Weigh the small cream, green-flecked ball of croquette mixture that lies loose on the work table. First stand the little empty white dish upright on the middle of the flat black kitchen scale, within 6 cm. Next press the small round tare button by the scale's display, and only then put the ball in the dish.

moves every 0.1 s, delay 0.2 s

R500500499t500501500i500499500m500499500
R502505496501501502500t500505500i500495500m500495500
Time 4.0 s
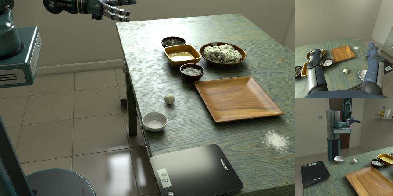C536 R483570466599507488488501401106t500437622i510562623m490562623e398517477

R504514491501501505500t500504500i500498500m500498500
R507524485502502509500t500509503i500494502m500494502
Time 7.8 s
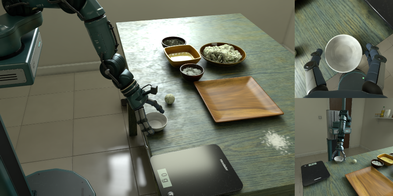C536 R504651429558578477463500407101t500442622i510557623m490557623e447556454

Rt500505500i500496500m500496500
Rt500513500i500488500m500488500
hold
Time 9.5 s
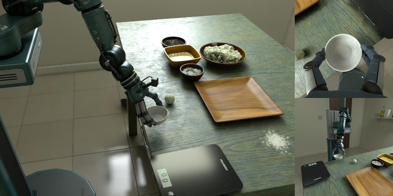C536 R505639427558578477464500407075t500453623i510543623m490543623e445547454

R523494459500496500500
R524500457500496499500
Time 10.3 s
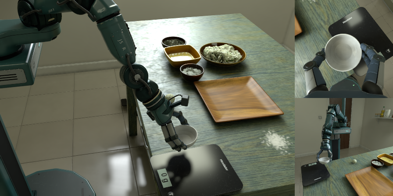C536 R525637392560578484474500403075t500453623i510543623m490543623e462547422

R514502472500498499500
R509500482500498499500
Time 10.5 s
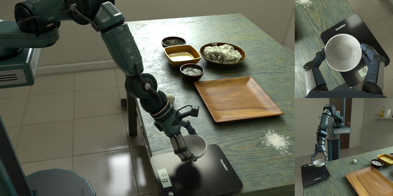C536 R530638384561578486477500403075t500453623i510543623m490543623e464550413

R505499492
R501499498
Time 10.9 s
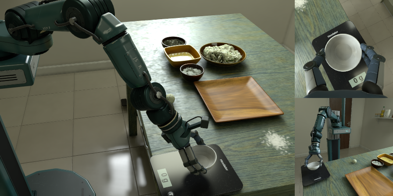C536 R533639379561578487478501402075t500453623i510543623m490543623e464553407

hold
hold
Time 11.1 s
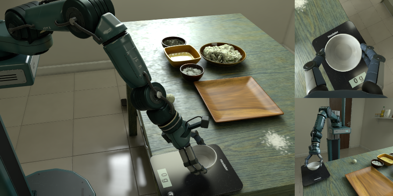C536 R533639379562578487478501402075t500453623i510543623m490543623e464553407

R498498502
hold
hold
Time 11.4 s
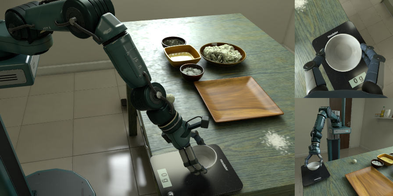C536 R533639379562578487478501402075t500453623i510543623m490543623e464553408

R499499501
hold
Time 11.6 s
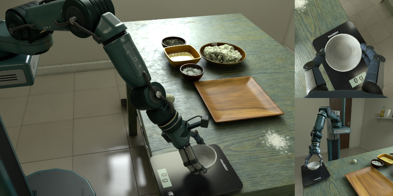C536 R533639379562578487478501402075t500453623i510543623m490543623e464552408

hold
R498505501
R498511501
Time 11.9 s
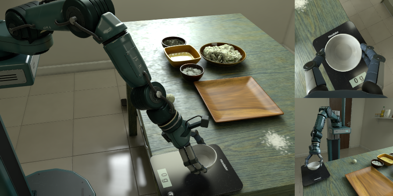C536 R533639379562578487478501402075t500453623i510543623m490543623e464552408

R499513501
R499512501
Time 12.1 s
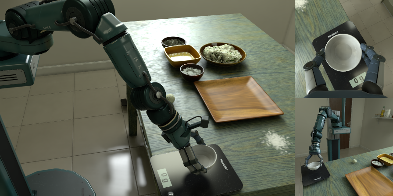C536 R533641379562578487478501402075t500453623i510543623m490543623e465555408

R499509501
R499506501
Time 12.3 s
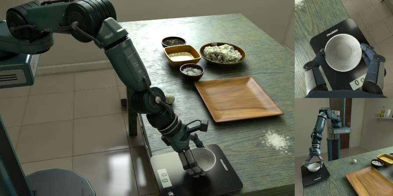C536 R533644379562578487478501402075t500453623i510543623m490543623e466557408

hold
R498501500
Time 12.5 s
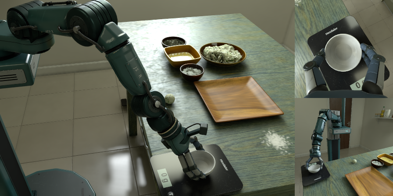C536 R533646379562578487478501402075t500453622i510543623m490543623e466559408

hold
hold
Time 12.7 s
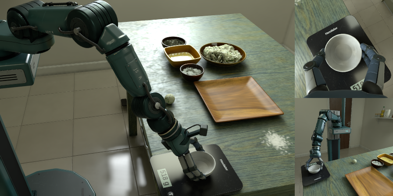C536 R533646379562578487478501402075t500453622i510543623m490542623e466559408

Rt500511501i500489500m500491500
Rt500504500i500496500m500497500
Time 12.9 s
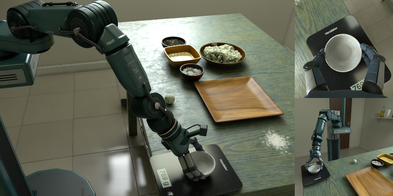C536 R533646379562578487478501402075t500453622i510542623m490542623e466559408

Rt500499500i500501500m500501500
Rt500498500i500502500m500502500
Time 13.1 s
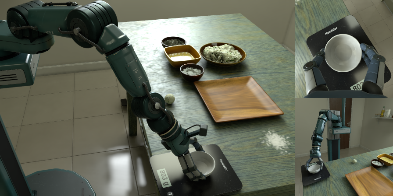C536 R533646379562578487478501402076t500453622i510543623m490543623e466559408

Rt500497500i500503500m500503500
Rt500496500i500504500m500504500
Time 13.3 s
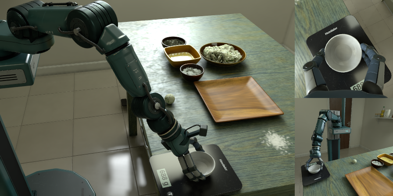C536 R533646379562578487478501402079t500451622i510544623m490544623e466559408

Rt500492500i500510500m500511500
hold
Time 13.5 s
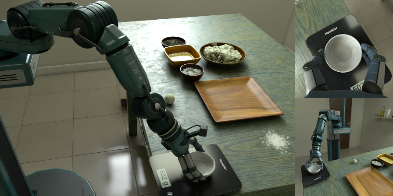C536 R533646379562578487478501402082t500450622i510545623m490546623e466559408

Rt500497500m500506500
Rm500502500
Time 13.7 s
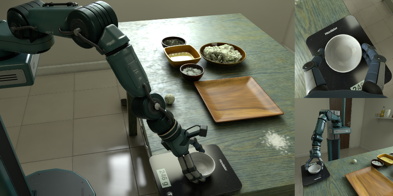C536 R533646379562578487478501402095t500444622i510553624m490554623e466559408

hold
hold
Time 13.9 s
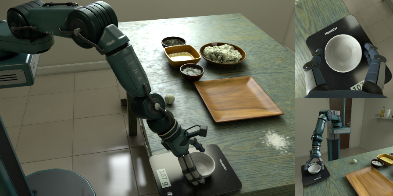C536 R533646379562578487478501402097t500443622i510554624m490555623e466559408

R498497501
R497487501
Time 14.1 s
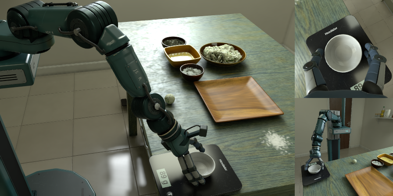C536 R533646379562578487478501402097t500444622i510555624m490556623e466559408

R493477501500499500500
R483473498502496500500e488475496
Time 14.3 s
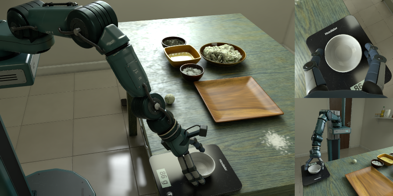C536 R533645379562578487478501402097t500443622i510555624m490556623e465557408

R473475494504492500500
R466487490506488500500
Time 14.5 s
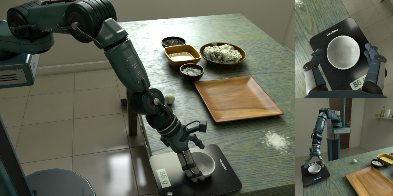C536 R530638379562578489481502402097t500443622i510555624m490556623e463551407

R463501486507486499500
R469514488506488499500
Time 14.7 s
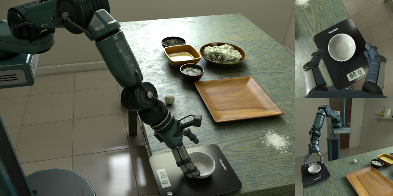C536 R525635378562578495487504401097t500443622i510555624m490556623e458547402

R479522493505492500500
R490523498502496500500
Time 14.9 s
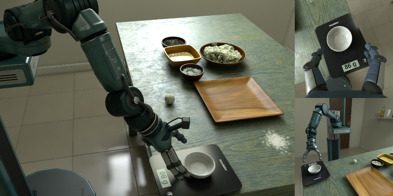C536 R517637374563577505497509400097t500443622i510555624m490556623e454549395

R496520500
R499515501
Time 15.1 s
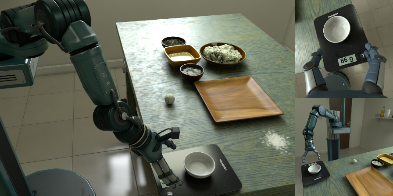C536 R514642373563577511502512401097t500443622i510555624m490556623e454553392

R499510501
hold
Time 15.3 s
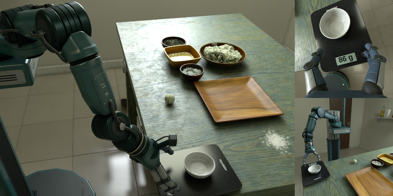C536 R513646373563577511502512401097t500443622i510555624m490556623e455556392

R498503501
hold
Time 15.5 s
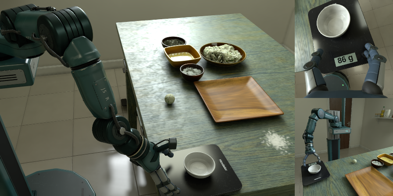C536 R514647373563577510502511401097t500443622i510555624m490556623e455557392

hold
R499492500t500510500i500493500m500490501
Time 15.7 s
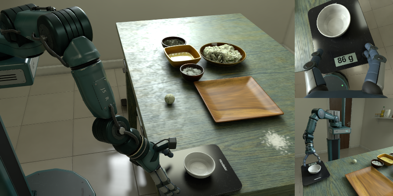C536 R513647373563577510503511401097t500443622i510555624m490556623e455557392

R499481502t500513500i500489500m500487501
R499470511i500489500m500487500
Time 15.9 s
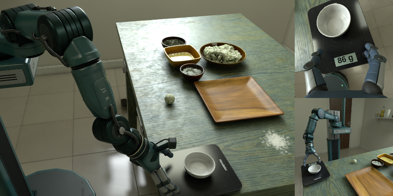C536 R513647374563577510502511401097t500444622i510555624m490556623e455555392

R498467523500501500500t500507500i500489500m500489500
R498477538499502500500t500504500i500489500m500489500
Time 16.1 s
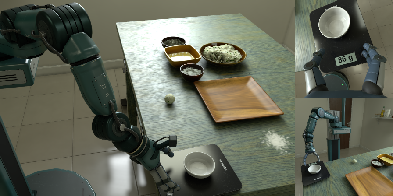C536 R514642374563577510502511401079t500453622i510547624m490546624e454550394

R499491549499502500500t500504500i500489500m500490500
R500499554498502500500t500505500i500496500m500495500
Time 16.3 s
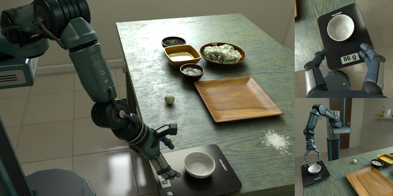C536 R513635380563577509501511401070t500457622i510541624m490540623e454543400

R499501554498503500500t500508500i500495500m500496500
R498501554498503500500t500501500i500499500m500499500
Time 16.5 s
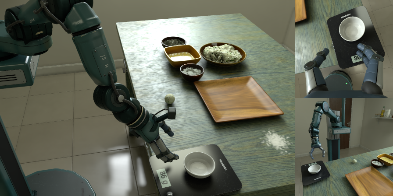C536 R514635394563577507499510400060t500459622i510534624m490534623e456540408

R498500553498502500500t500504500i500492499m500493499e504496548
R499500553498502501500t500502500i500498500m500499500e504497548
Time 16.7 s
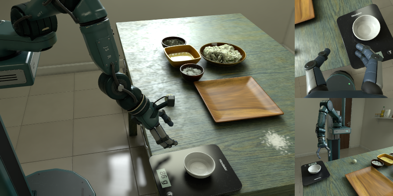C536 R513635406563577504497508400055t500463622i510533624m490533623e458539418

R499500554498503501500t500504500e503497549
R500500554498503500500t500508499i500496499m500496499
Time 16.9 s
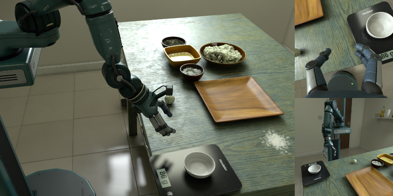C536 R513635417563578502495506400051t500464622i510530623m490530623e459538428

R500500554498503500500t500503500i500501500m500501500
R499501553498502500500
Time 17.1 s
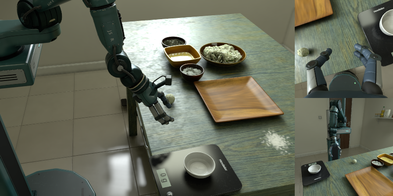C536 R513635426563578500493505400051t500466622i510530623m490531623e459537439

R499501552498502500500
R500500550498503500500t500499500
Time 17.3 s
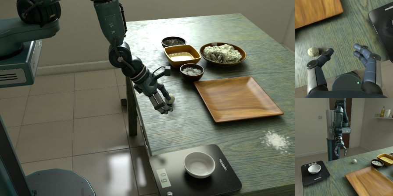C536 R513636441563578497491503400047t500469622i510530623m490530623e459537450

R500500546498503500500
R499500535
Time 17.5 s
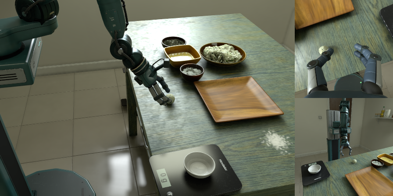C536 R513636449563578495490502401048t500468622i510531623m490531623e458538460

R499500523499501500500
R499500510500501500500
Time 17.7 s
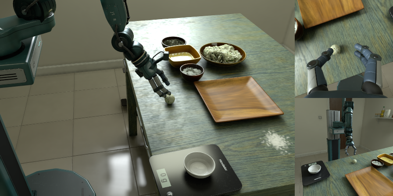C536 R513636461563578493488500401049t500468622i510531623m490531623e457538467

hold
hold
